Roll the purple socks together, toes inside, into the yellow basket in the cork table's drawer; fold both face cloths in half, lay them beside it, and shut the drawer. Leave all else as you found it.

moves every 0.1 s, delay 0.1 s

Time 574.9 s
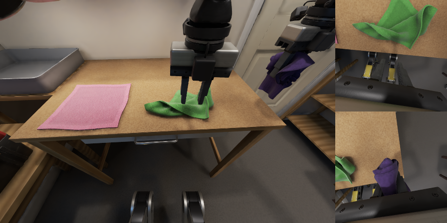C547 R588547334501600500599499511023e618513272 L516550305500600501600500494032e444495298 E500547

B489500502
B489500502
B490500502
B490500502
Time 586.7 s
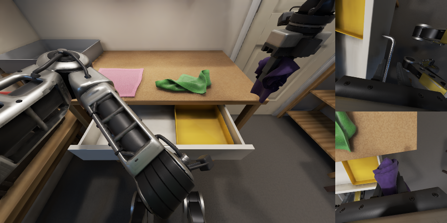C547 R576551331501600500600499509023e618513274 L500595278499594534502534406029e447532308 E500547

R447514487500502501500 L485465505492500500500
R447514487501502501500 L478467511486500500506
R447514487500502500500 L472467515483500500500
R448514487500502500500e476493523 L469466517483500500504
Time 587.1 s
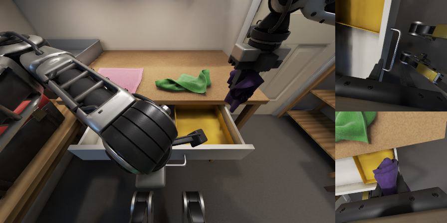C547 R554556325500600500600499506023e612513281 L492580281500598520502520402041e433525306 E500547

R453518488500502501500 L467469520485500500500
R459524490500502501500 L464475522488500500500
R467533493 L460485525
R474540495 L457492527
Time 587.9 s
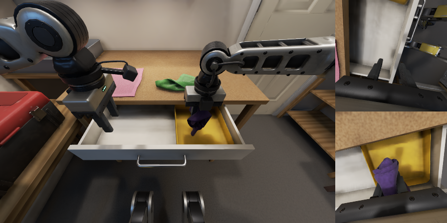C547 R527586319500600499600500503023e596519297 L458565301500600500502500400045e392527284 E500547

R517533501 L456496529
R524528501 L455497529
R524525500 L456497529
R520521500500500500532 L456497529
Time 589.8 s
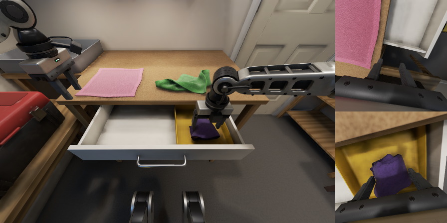C547 R539594319500600501600500503090e604525291 L416563331500600500501500400045e382528271 E500547

R495449502e495475499 L476502535
R488456504499498500494 L477503532501501500500
R477467508500489500500 L485501520
R466479512502478499494
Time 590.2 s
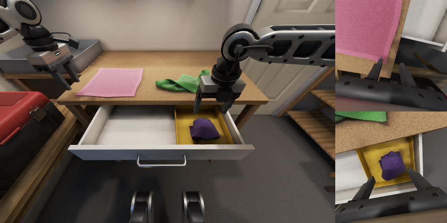C547 R537573320500600500600500504083e603515291 L406564345501600499500499400045e386527278 E500547

R456489516503472499500
R449495519504470500494 L500500501
R446498519504470500500
R446498519504470500493 L500500500
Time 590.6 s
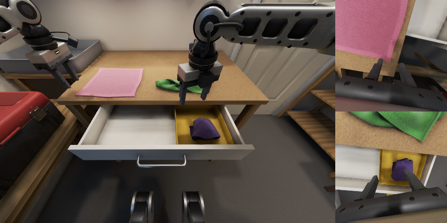C547 R519566326500600504592499540071e587512300 L404564347500600500499500400045e387527279 E500547

R446498519503471500500
R446498519503471500494
R445498519504470501500
R445498520504470501493
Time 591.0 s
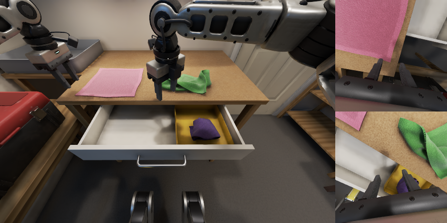C547 R496565334498600508566496575058e565513306 L404564347500600500499500400045e387527279 E500547

R446498520504470500500
R447498519504471500494
R451498518504473501500
R455498517503476501500
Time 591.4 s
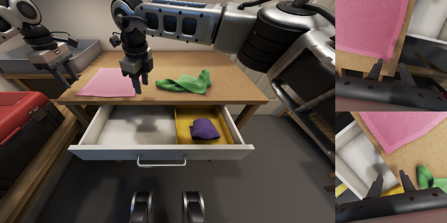C547 R473564341493599510528492596045e542515306 L404564347500600500499500400045e387527279 E500547

R466498513503481500500
R482499507
hold
hold
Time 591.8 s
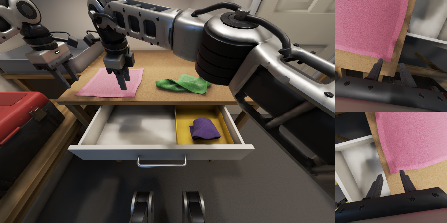C547 R458564346490599511501489599045e523517300 L405564347500600500499500400045e387527279 E500547

hold
R501514503 L500514503
R500526505 L500528505
R500530505 L500532505
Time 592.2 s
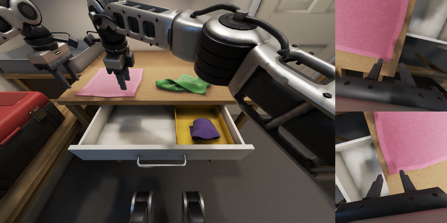C547 R458566347490599512502488599045e523518300 L404566347500600500499500400045e387528279 E500547

R500524503 L500526503
R500520502 L500520502
R500516501 L500516501
R500509500 L500509500
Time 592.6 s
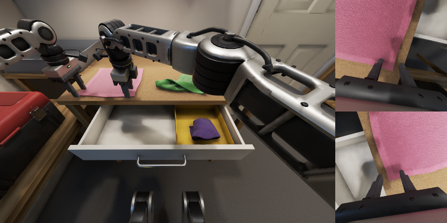C547 R458577348490599512502488599045e523524301 L405577349500600500499500400045e387532279 E500547

R500503500500499500460 L500504500500500500460
R500502500500499500460 L500504500499500500460
R500502501500500500465 L500503499499500500462
R500501501
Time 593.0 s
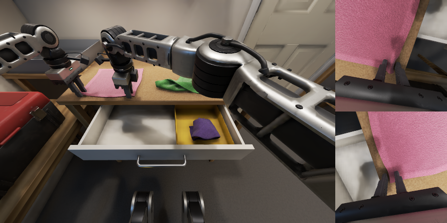C547 R458579348490599512501488599007e523525301 L405579350500600502499502400008e387533279 E500547

L499504498
hold
hold
R503492492499500499500 L502491488
R506481482497499498500 L505479478
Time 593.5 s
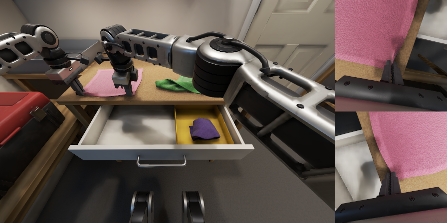C547 R458578348490599512502488599004e523525301 L405579349500600502499502400005e387533279 E500547

R508476474496498497500 L508473473499499500500
R509478472496499496500 L509477470
R511485470496499496500 L510485467499499500500
R512490466495499496500 L511490464
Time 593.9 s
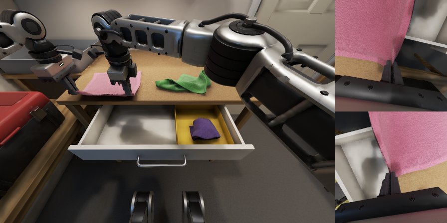C547 R462570339494599508500492600003e530519303 L408570339500600500500500400005e382531273 E500547

R512493464495499496500 L512494463499499500500
R512495467495499496500 L511495464
R508498479 L507498477500499500500
hold
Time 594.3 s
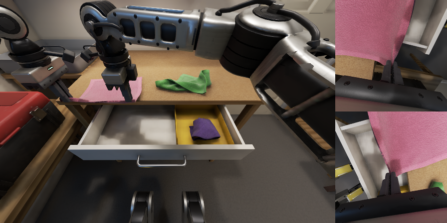C547 R467566324499600501498499600003e537516305 L413567323500600500502500400005e377530263 E500547

hold
hold
hold
L500500500
R500498503 L500498502
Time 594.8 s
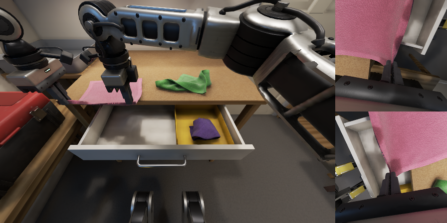C547 R467566322500600500498500600003e537516305 L413566321500600500502500400005e377530262 E500547

R498491516501499501500 L499490513500499500500
R497483530503497502500 L497483525500497500500e511492521
R496480537504497503500 L497481530500497500500e513490524
R496482538505497504500 L497483531500497500500
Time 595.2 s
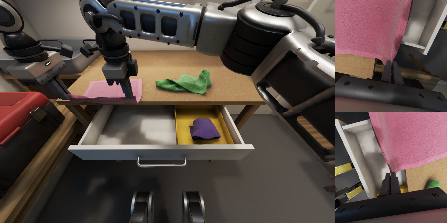C547 R467563329498600502496498600003e535515304 L413563327500600500504500400005e379529266 E500547

R496488539509497506500 L496488532500497500500
R496493541513497508500 L496493532500496500500
R496499541515497509500 L497499532501496501500
R496503540515497509500 L497504532501497501500
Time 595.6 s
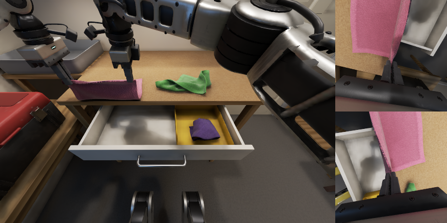C547 R465558346489598514492485599003e533514303 L411558340500600499509499400004e386527277 E500547

R496508538514497509500 L497508531
R496511536513498508500 L497511529500498500500
R496515534513499507500 L497515527
R497517532513500507500 L497517526
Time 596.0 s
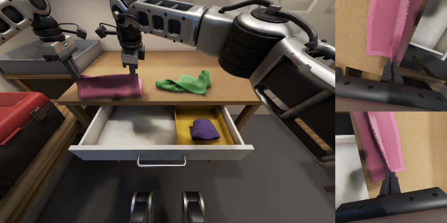C547 R463560362476592532492465593003e536517305 L410561353500600499512499401004e394526286 E500547

R497517529512500507500 L498518523
R497517525511500506500 L498518520501500501500
R498518520509500505500 L498518517502500501500
R499518516507500504500 L499518514503499501500
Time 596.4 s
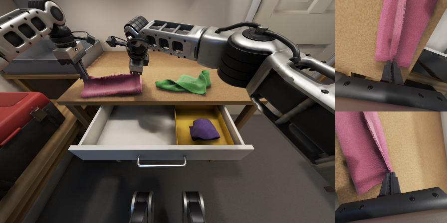C547 R461568374468582547496449586003e538524306 L409568363500600500512500401004e401528293 E500547

R499518513506501504500 L499518510504499501500
R499517510506501503527 L499517508504500501526
R499511506 L499511505
hold
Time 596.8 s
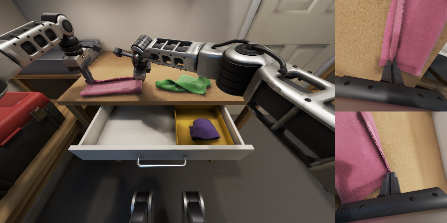C547 R461575380464575555500441581013e538529307 L408576368498600504513505401007e403531294 E500547

hold
hold
R500506497
hold
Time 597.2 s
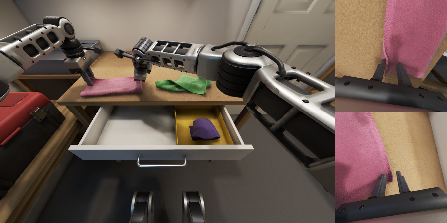C547 R461575381463574557500439579028e538529307 L408577368498600505512505401030e403532294 E500547

hold
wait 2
R499504497 L500498500
R499492497 L500487500
R500480495498500499505 L500475499501500500503e499486499
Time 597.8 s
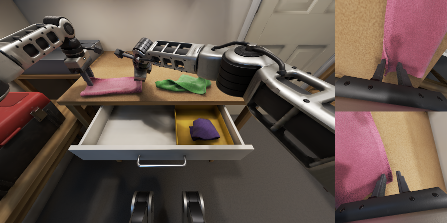C547 R461575381463574557500439579028e538529307 L408576368498600505513505401030e403531294 E500547

R501475488495500498500 L502473492e492486494
R502478479491500495506 L503479483500500500506
R502487466485499491500 L504488473498500499500
R502494456481499489506 L505493466496500499506
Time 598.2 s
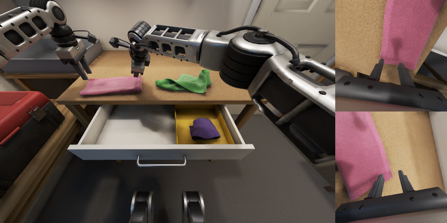C547 R462565375467581549497447585039e538521306 L409565364498600506512506401039e397526290 E500547

R503497452479500488500 L506497462496500499500
R504497453479500488500 L506498464496500499500
R503499469486500492500 L504499477
L502500492
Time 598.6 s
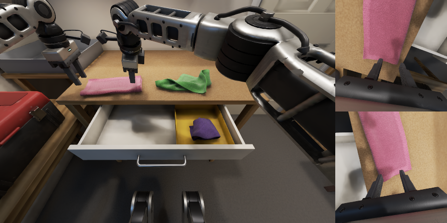C547 R463563357481595526490471595045e534518304 L411564350499600501513501401045e390528283 E500547

R501501499
L500501500
hold
hold
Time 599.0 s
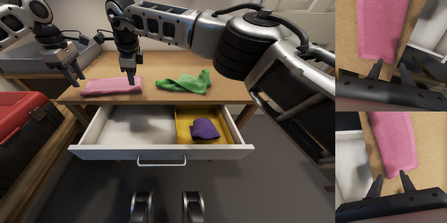C547 R463563354483596522490476597045e533518304 L412564348500600500513500401045e390528282 E500547

R501514501497499498500 L500514500
R502526501495499496500 L501528499500499500500
R501530501494499495500 L501532499
R501524500496499496500 L501526499500499500500e497506497
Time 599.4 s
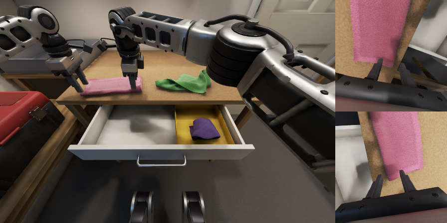C547 R464570355487598517488481597045e531520303 L412571348500600500514500401045e389530281 E500547

R501519500498499498500 L500520499
R501515501499500499500 L500515500
R500509500 L500509500
R499504500500500500460 L500506500500500500460
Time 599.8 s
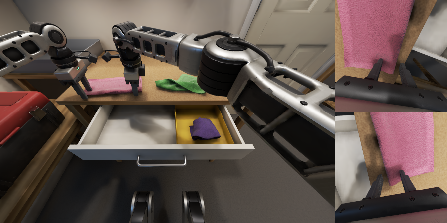C547 R464578355490599513487485598045e526525302 L412578348499600501514501401045e388533280 E500547

R500502501500500500460 L500506500499500500460
R500503501500500500465 L500506498498500499471
hold
hold
